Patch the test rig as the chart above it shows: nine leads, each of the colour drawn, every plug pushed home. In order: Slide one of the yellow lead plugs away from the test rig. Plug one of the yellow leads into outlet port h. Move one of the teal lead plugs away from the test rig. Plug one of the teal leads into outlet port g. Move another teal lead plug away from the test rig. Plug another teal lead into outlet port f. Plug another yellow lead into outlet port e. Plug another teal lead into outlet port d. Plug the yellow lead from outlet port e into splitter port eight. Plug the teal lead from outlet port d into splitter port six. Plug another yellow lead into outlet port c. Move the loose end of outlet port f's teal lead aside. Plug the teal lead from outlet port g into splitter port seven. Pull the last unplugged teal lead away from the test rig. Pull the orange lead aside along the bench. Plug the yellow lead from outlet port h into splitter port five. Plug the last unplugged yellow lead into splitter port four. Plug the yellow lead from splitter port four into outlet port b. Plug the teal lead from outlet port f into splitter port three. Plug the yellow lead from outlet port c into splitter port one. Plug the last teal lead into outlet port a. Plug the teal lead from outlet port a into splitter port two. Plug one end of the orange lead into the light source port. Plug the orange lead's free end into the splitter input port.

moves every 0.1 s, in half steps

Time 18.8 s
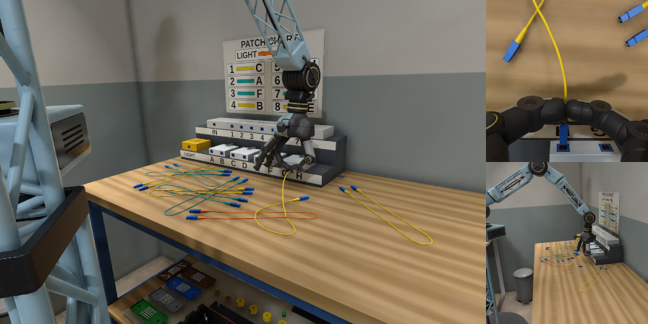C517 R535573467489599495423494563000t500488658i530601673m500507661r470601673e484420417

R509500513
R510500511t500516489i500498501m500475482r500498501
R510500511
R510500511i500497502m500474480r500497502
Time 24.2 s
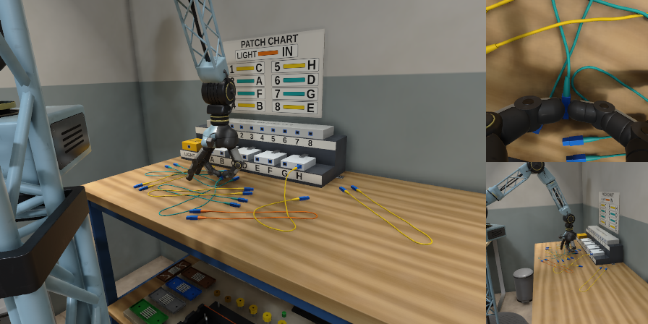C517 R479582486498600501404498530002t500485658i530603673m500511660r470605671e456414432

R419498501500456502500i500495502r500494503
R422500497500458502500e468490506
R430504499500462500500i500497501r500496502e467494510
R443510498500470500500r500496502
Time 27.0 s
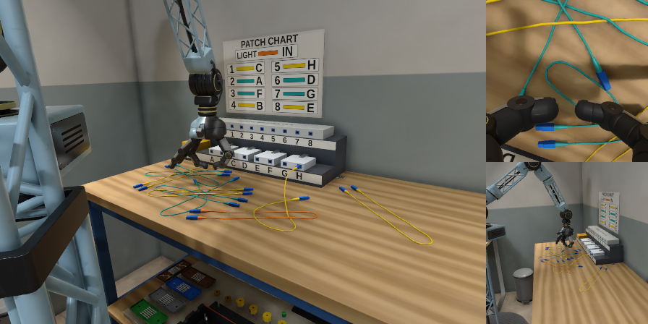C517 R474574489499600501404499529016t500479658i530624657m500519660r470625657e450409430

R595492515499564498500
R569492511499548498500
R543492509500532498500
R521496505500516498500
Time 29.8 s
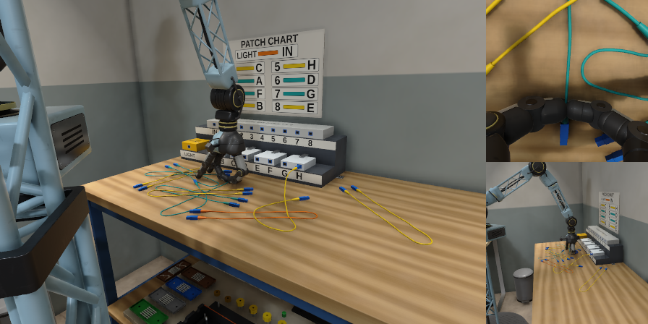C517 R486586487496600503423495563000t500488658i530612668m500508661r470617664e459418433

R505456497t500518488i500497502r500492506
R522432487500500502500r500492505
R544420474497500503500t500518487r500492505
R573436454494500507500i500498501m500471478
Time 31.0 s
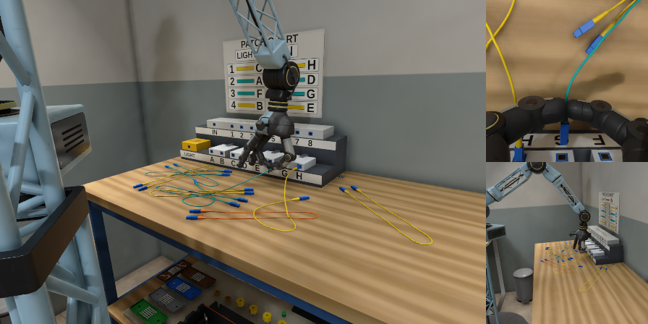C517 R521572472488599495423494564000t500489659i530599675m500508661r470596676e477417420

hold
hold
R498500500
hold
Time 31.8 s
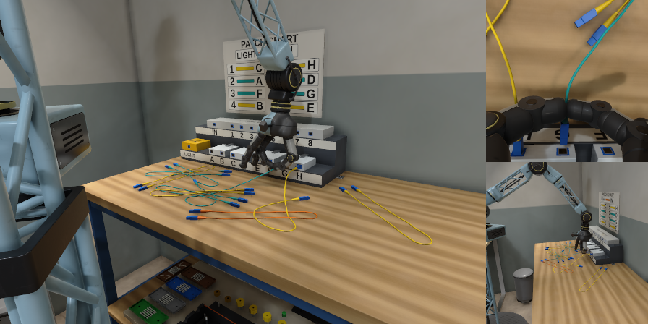C517 R523573474488599496422493563000t500489659i530599675m500508661r470596676e478418420

R510502511
R508500510502500500500
R510500511
R509498513
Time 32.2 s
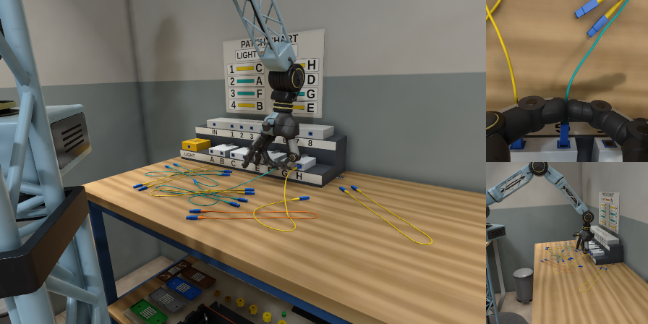C517 R525573476488599497423493563000t500489659i530599675m500508661r470596676e479420421

R509498513
R509500513
R513500514
R515500516
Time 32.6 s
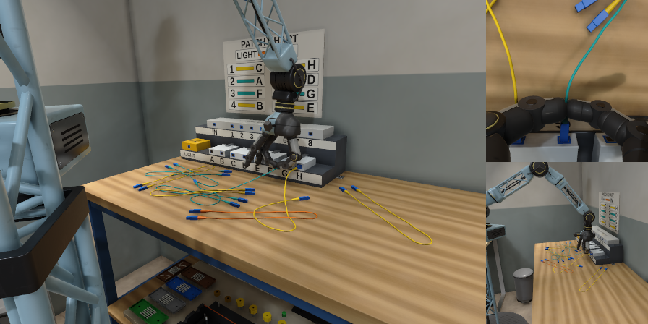C517 R526573477488599496423492563000t500489659i530599675m500508661r470596676e480422422

R514498518500498498500
R509500513
R509498513
hold
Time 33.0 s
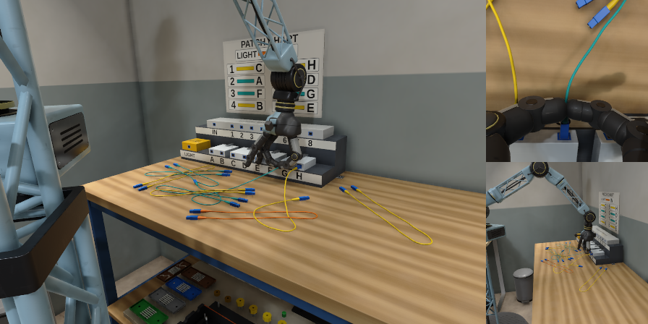C517 R527573478488599496422493562000t500489659i530599675m500508661r470596676e480422422

R509498513
Ri500500499
R506498508t500513490i500507496m500479484r500507497
R503498503t500507496i500515491m500490493r500520489
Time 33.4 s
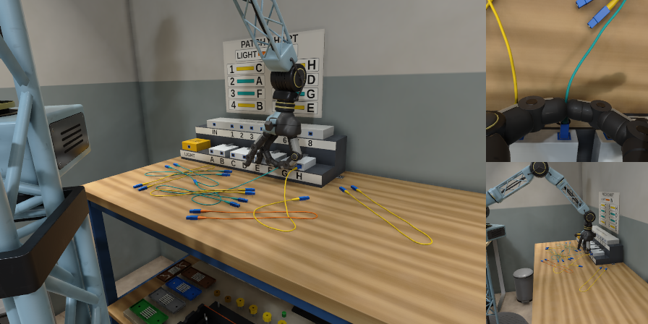C517 R527573478488599496422493562000t500489659i530602673m500508661r470599674e480422422

R500498502t500498499i500516490m500503499r500518489
R498496500t500500499i500515490m500501499r500518488
R495480497500502502500t500497499i500511491m500505499r500514489
R487462493500510502500t500493500i500510492m500507500
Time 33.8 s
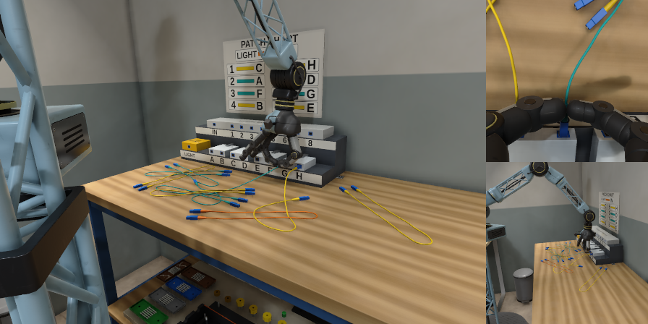C517 R526570478488599497423493563001t500487658i530620661m500511660r470622659e480421421

R471452493500532498500t500490499m500510500
R453458497499556498500t500491500m500509500
R440474500499576498500
R439484505499586498500
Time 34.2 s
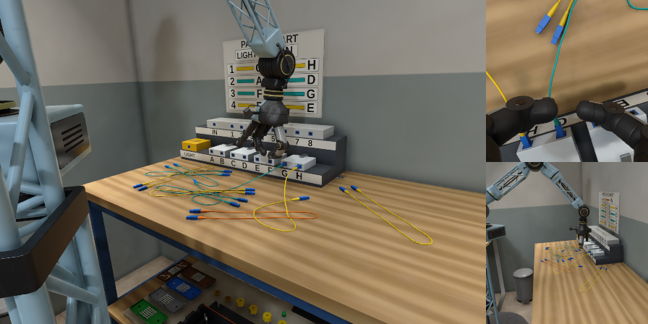C517 R518563478489599501449494586018t500478658i530625657m500520660r470623659e471411420

R440490508499592498500e424472524
R443492515499592498500
R444496519497592497500
R449496522497592497500
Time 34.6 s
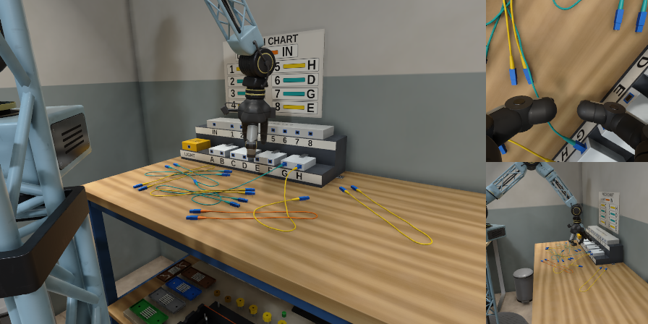C517 R505562481494600506521495598021t500477658i530625657m500521660r470623659e455406425

R453498525497590497500
R454500528497588497500
R457500531497588497500
R459500533496588499500
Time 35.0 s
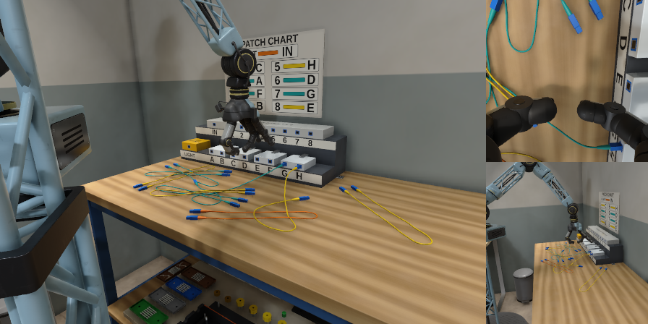C517 R496562487499600507575496566021t500477658i530625657m500521660r470623659e438407433

R459500533496586499500
R461502532496584499500
R463506534496584499500
R467508535498584501500e422546540
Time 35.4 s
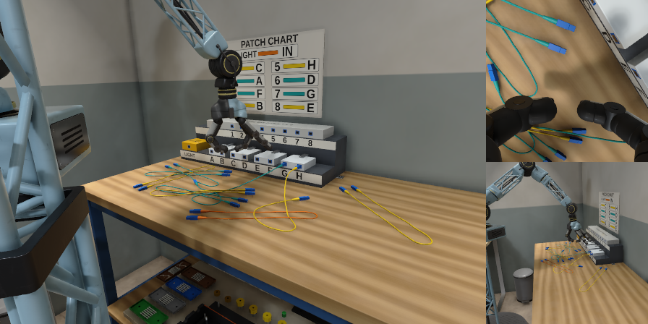C517 R489562493502600504598497518021t500477658i530625657m500521660r470623659e421413441

R470512540498584501500e429552538
R471516542498582501500
R473522543498582501500
R476524546498584501500
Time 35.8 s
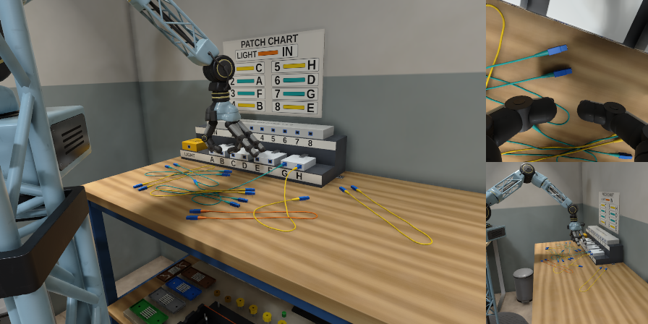C517 R482566503501600501588499453021t500477658i530625657m500521660r470623659e408424448

R478528548500582502500
R480530549500578500500
R485528544500572500500
R487522536502556500500
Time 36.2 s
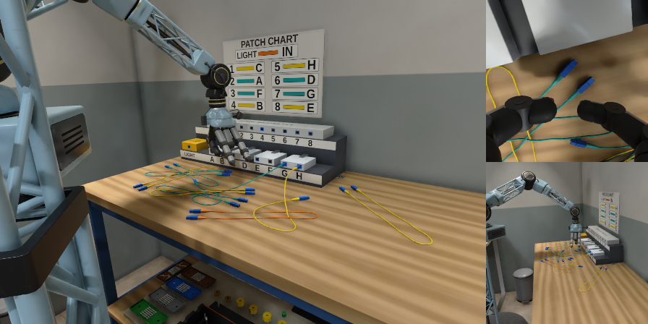C517 R478571512501600499551499414021t500477658i530625657m500521660r470623659e401437454

R492516525501536502500e489532512
R498508510502518500500
hold
R500500500
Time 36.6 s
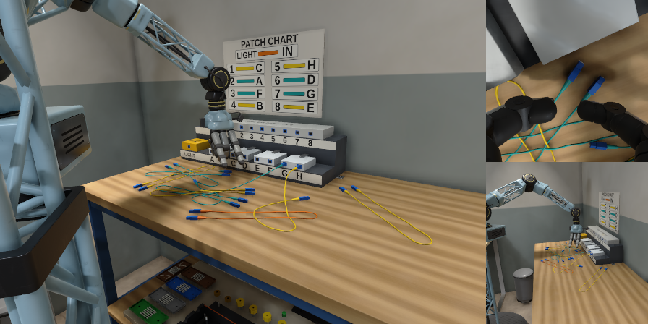C517 R477573514500600500540500408021t500477658i530625657m500521660r470623659e400441456

hold
R500502500
R496520499498500500500
R495538497496500499500
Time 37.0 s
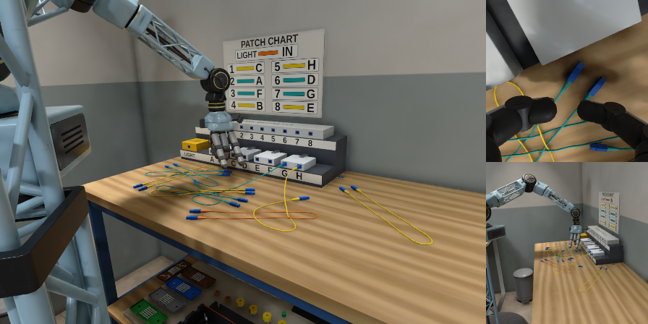C517 R477575514500600499540499408021t500477658i530625657m500521660r470623659e400442456

R494554499
R497554497498500500500t500503500m500498500
R499544498t500506500m500495500
R498532500
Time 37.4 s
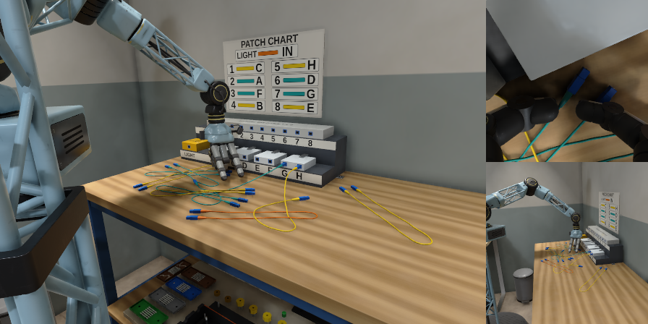C517 R476585514500600498540498408015t500480658i530625657m500518660r470623659e401449459

R498516500m500495500
Rt500503500m500496501
Rt500503500m500497501
R500504500500500500500t500503500m500497501
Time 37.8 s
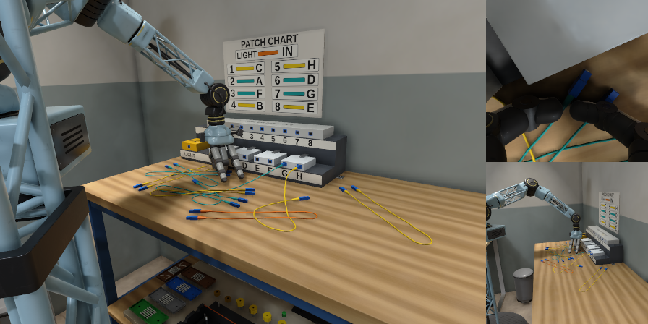C517 R477586514501600497540497408005t500484658i530625657m500512659r470623659e401450459

Rt500504500m500496501
Rt500504500
Rt500499500m500496501
R498504500t500500499m500499499
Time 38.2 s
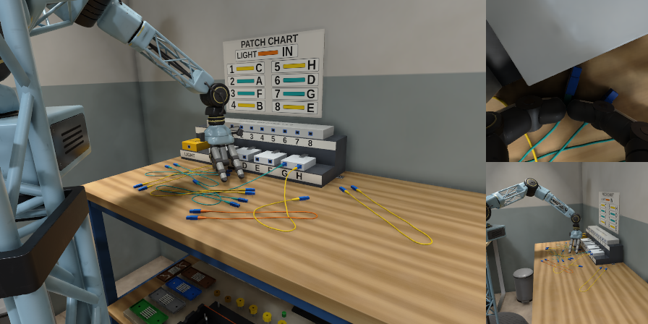C517 R477586514501600497540497408000t500486658i530625657m500510660r470623659e401450459

Rt500501498i500497502m500497497r500499500
R496502499t500506497i500493506m500493496r500495504
R493490496502506500500i500493506r500492507
R483478492500514500500i500492506r500493506
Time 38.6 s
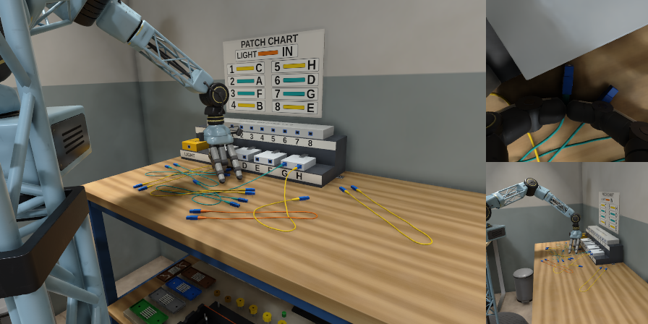C517 R476585513501600498538497407000t500487657i530619662m500509659r470615666e400450459

R467478482500532500500i500492506r500494504
R449488471500550500500i500492506e443488490
R441496465500558500500i500492505r500497502
R439498464500560500500i500492505
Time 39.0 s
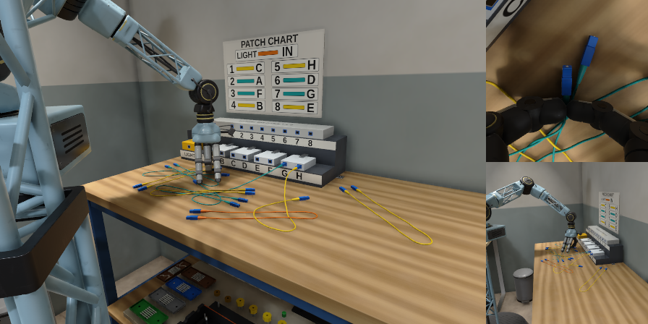C517 R465583508500600498504498400000t500487657i530608670m500509659r470605672e390446456

R441498465498560500500i500493504
R443498465498560500500i500492504
R441500465498558500500
R441500465500558500500i500494503e437496480
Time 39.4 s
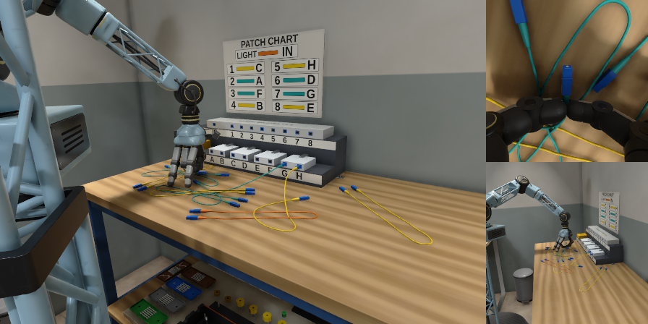C517 R453583500499600498462498408000t500487657i530600674m500509659r470605672e378443453

R441500465500558500500i500494503
R443500465498558500500
R448504469498552500500
R455508474498544500500
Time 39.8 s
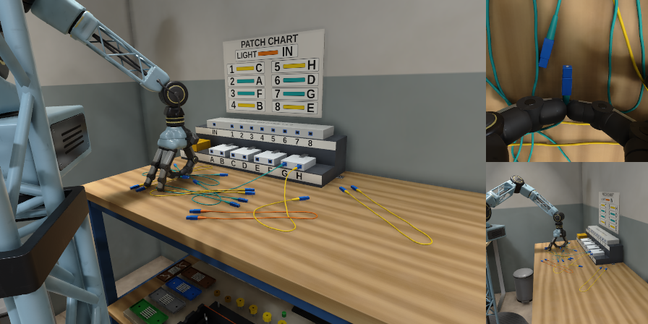C517 R442583494498600498429498430000t500487657i530595676m500509659r470605672e367442448

R471516485500528500500
R486522490500514500500
Rt500501499i500505497m500497498r500503498
R494516499500502498500t500496500i500513493m500504500r500510492
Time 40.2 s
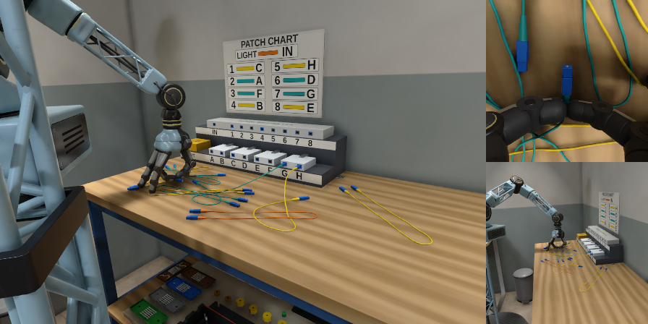C517 R440585492496600497422495437000t500487657i530597675m500509659r470608670e365443448

R494514499t500492501i500525485m500509501r500517486
Rt500492501i500517490m500510501r500513490
Ri500517487r500511491
Ri500510492m500503500r500509492
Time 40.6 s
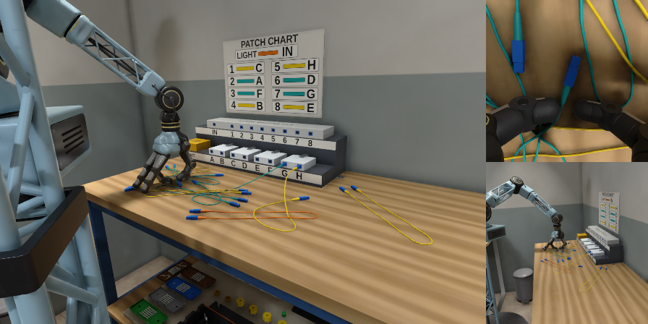C517 R439586492497600498422496438014t500480658i530618663m500518660r470620661e364444448

Ri500507494r500507493
Rr500505496
hold
hold
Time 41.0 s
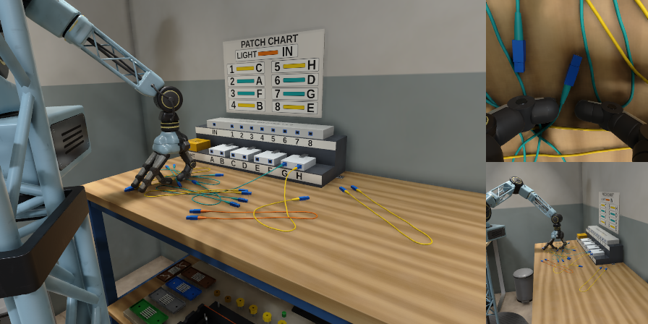C517 R439586492498600498422497437016t500479658i530624657m500518660r470625657e363444448

Rr500500499
R500496500
R502478500500496500500e493490494
R503456503500488500500
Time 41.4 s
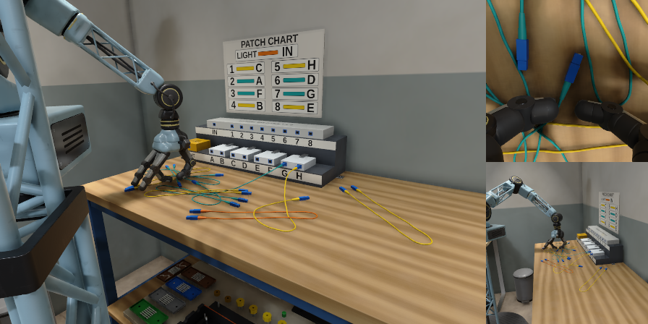C517 R439584492498600498423497436016t500479658i530624657m500518660r470624657e363443447

R509438506500464500500r500500501
R518432509500436500500
R526436511500416500500r500500501e528448486
R526448513500410500500e532454489
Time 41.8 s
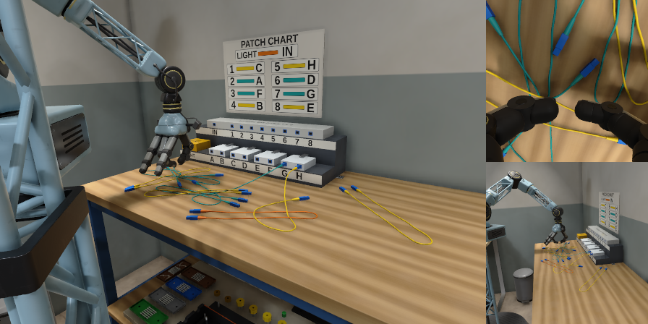C517 R443571494499600498461498408016t500479658i530624657m500518660r470625657e366433444

R524458512500408500500e537458493
R526464513500408500500r500501499e541458494
R528470511500406502500e545462495
R526478511500406502500
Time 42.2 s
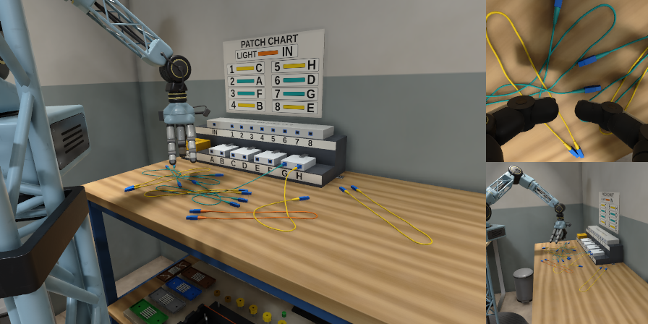C517 R448564496500600498527498404016t500479658i530624657m500518660r470624658e374424443

R524484510500408500500
R524488512500408500500
R524492512500408500500
R526496511501406502500
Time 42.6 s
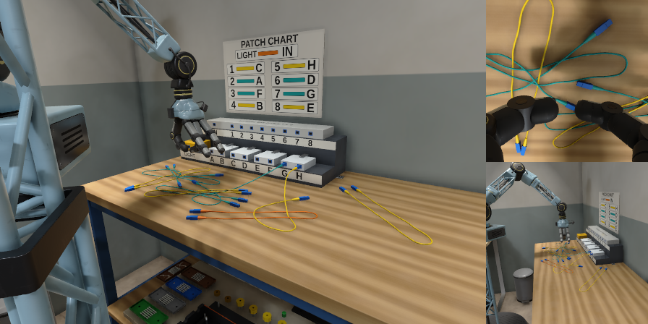C517 R453562498502600499581498441016t500479658i530624657m500518660r470624658e385418442

R528498511501406502500e560478498
R528500511500408502500
R524502512500408500500
R524500512501408502500
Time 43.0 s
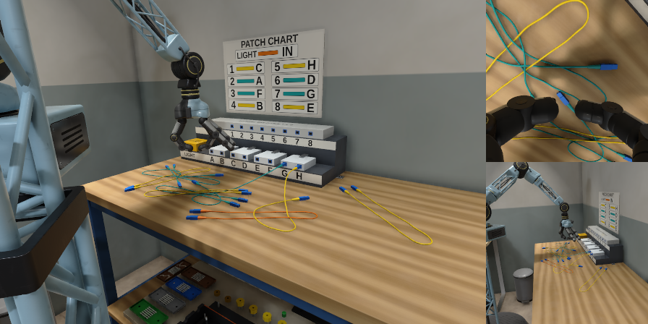C517 R459562501501600500600499504016t500479658i530625657m500518660r470623658e397414442

R526498511501408502500
R526502511500408502500
R526506513500406500500
R526506511500406500500e561496496
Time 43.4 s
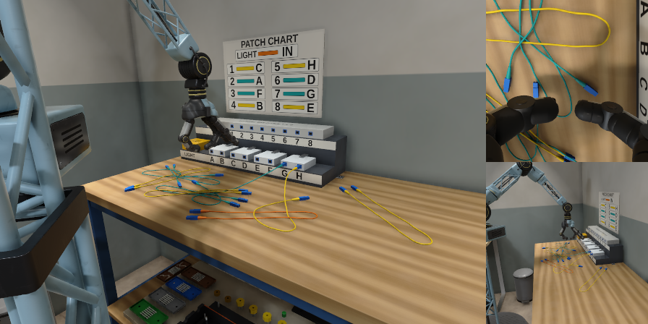C517 R464562503501600500575499566016t500479658i530625657m500518660r470623658e411411440

R527508509500408502500e561500496
R526512511500408502500e563504497
R526514513500408502500e565506497
R526516511500408502500e563508497
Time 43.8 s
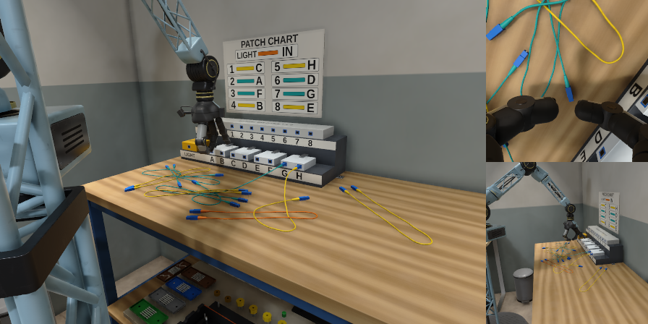C517 R470565505500600500519500598016t500479658i530625657m500518660r470623658e423412440

R524514510502414500500
R520514509502426500500
R515508508500444500500
R509506504500464500500
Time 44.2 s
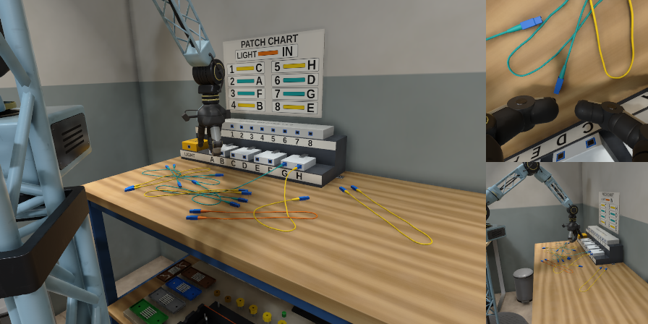C517 R474567507500600500470500596016t500479658i530625657m500518660r470623658e434414439

R504504501500482500500
hold
R500500500
hold
R498502500
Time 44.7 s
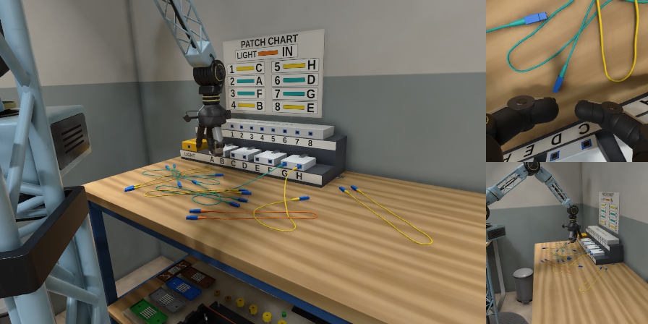C517 R474568507500600500466500594016t500479658i530625657m500518660r470623658e435414439

R483510492505500503500
R471522485509498504500
R473542485510500502500
R483558492506500501500
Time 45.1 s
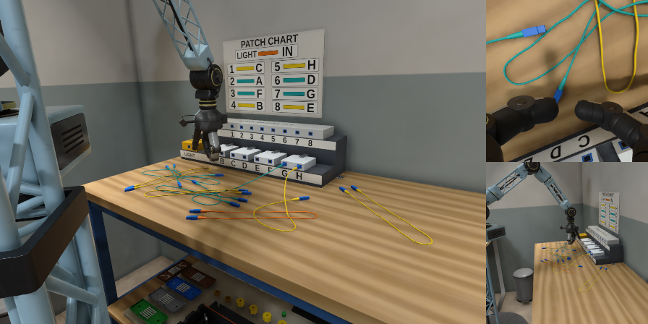C517 R470572505499600505466495594016t500479658i530625657m500518660r470623658e437413438

R492568498
R499562498t500502500m500498500
R499546498t500505500m500495500
R500532500t500505500
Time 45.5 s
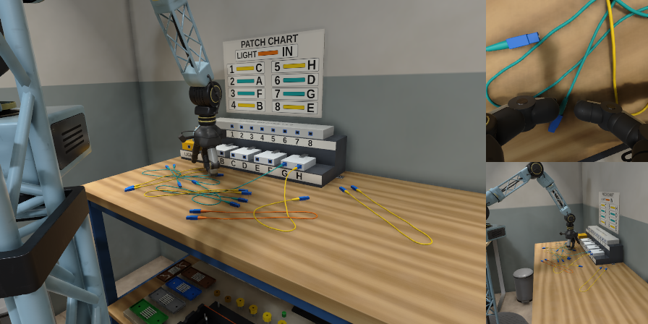C517 R469585505498600505466495594013t500480658i530624657m500517660r470623658e440421443

R502516500t500505500m500495500
R500506500t500504500m500495500
Rt500503500m500495500
Rt500503500m500495500
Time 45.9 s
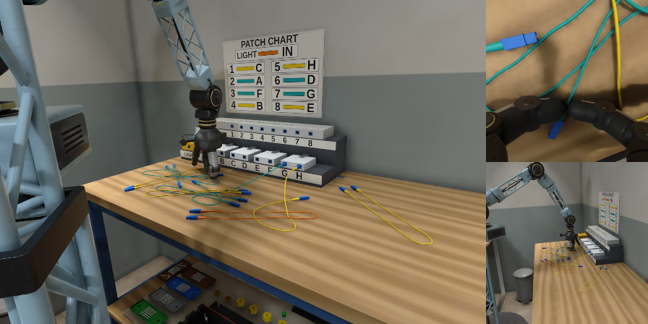C517 R469587505498600505466494594002t500485658i530625657m500511660r470623658e441423443

Rt500504500m500495500
Rt500501499i500499500m500495498r500501499
Ri500497503m500496497r500499501
Rt500503498i500495504m500494496r500498501
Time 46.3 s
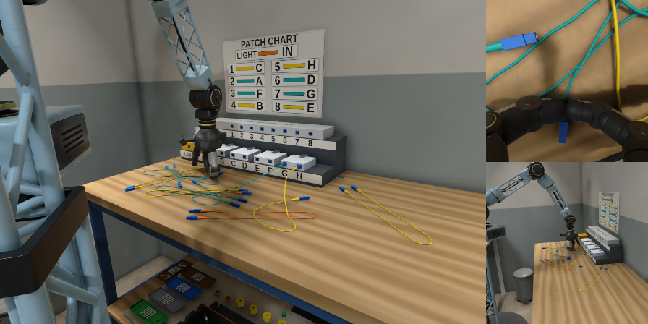C517 R469587505498600505466494594000t500486658i530623658m500508660r470623659e441423443

Rt500504498i500495505r500498502
Rt500505498m500494497r500498502
R500498500i500496503r500495504
R500482498i500499501m500493496r500497502
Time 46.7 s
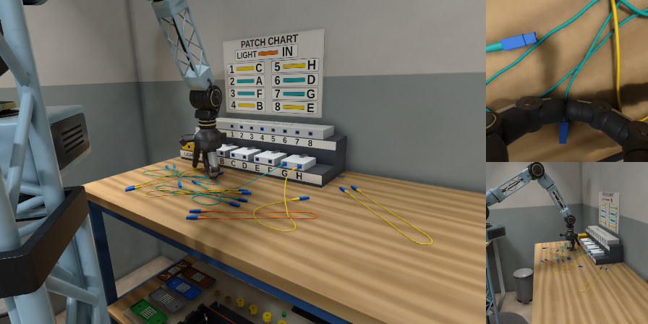C517 R469587505498600505466494594000t500487658i530618663m500508660r470620661e441423443

R505460497500498500500t500505497i500499500m500492495r500498501
R520434486500492502500t500506497i500498501m500491495r500497502
R538424472497484503500i500498501m500490495r500495504
R563434454497476505500t500507496i500495503m500489494r500495504e549454450
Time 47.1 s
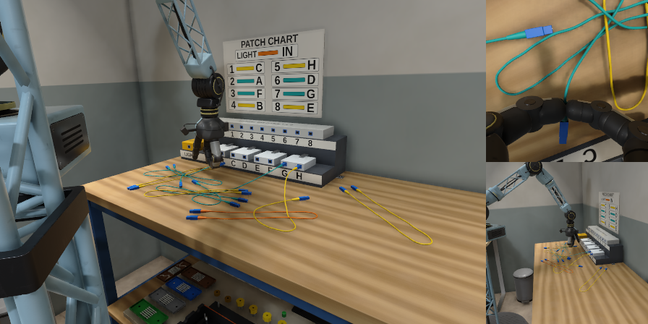C517 R473575502497600505460494592000t500487658i530616664m500508660r470615664e443414437

R583454440496468507500e570470449
R595476431494462507500t500508496i500496503m500488493r500497502
R600492428494460509500t500509495i500497502m500487492
R595498431494462507500
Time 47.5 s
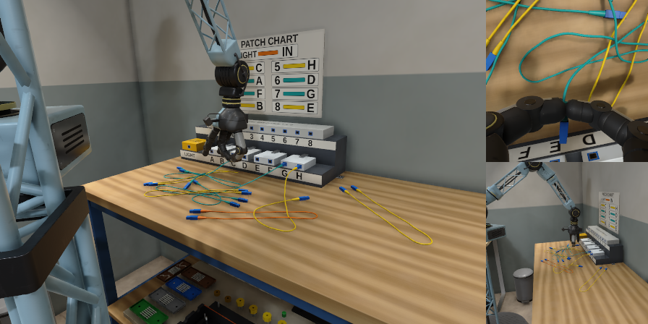C517 R490569489492600500439495579000t500487658i530611667m500508660r470611667e458410427

R590502438494466507500t500509494i500497502m500485491r500497502
R578508462495472505500
R567514488495480503500t500510494i500497502m500484490r500497502
R547518510
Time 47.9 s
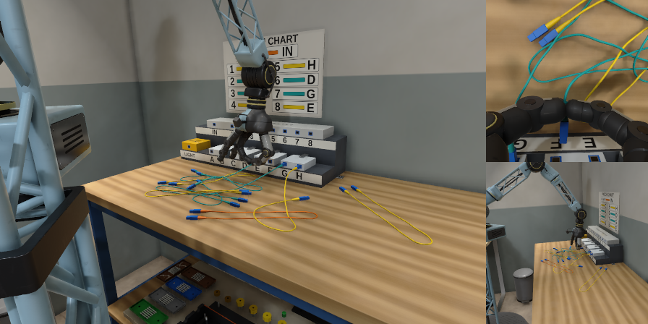C517 R507571480489599495424495564000t500487658i530608669m500508660r470609669e471414422

R531514518t500511493i500497502m500483489r500498501
R515508514m500482488r500498501
Rt500512492i500498501r500497501
Ri500498501m500481487r500497502
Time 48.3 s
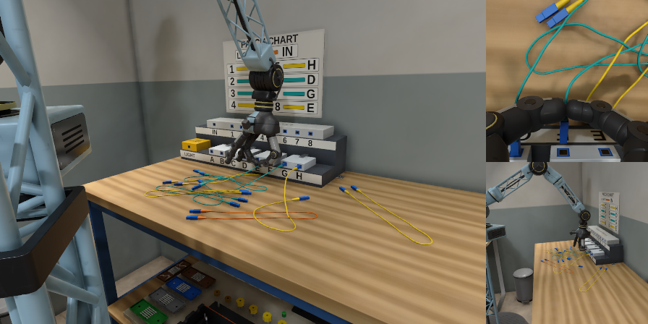C517 R511572483489599494423495564000t500488658i530606671m500508660r470606671e474418424

hold
Rt500513491i500498501m500479486r500498501
R503502505500498500500i500497502r500497501
R506502510500496498500t500514491m500478485
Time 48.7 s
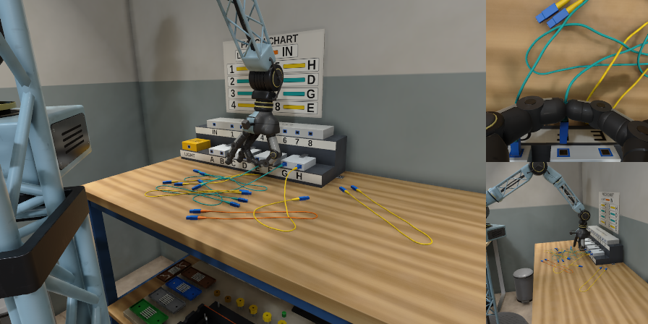C517 R511573483489599494423495564000t500488658i530604672m500508660r470603672e474419424

R509502513t500514490i500497502r500498501
R510500511t500515490m500477484r500498501
R510498511
R510498511t500516489i500498501m500476482r500498501
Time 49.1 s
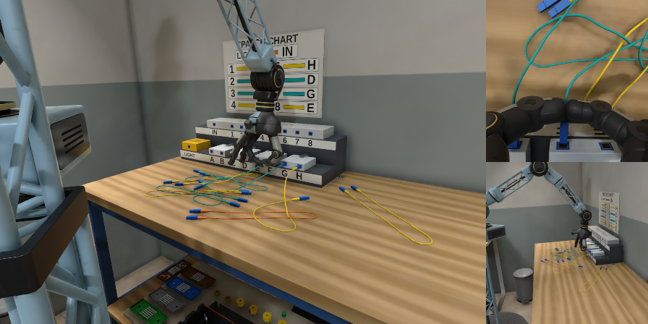C517 R513573485490599494422496563000t500488658i530601674m500508661r470601673e474420425

R509500513i500497501m500475482r500497501
R510500511
R509500513t500517488i500497501m500474481r500497502
R511500513500498500500m500473480
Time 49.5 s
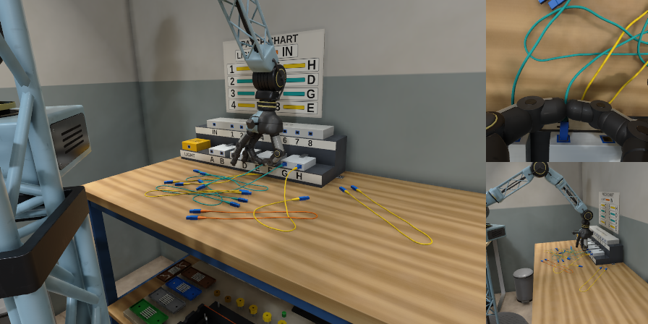C517 R515573487490599494422496563000t500488658i530597675m500508661r470598674e475422426

R513500515500496500500
R516498518500494500500t500517487i500498501r500498501
R513498515500494500500
hold
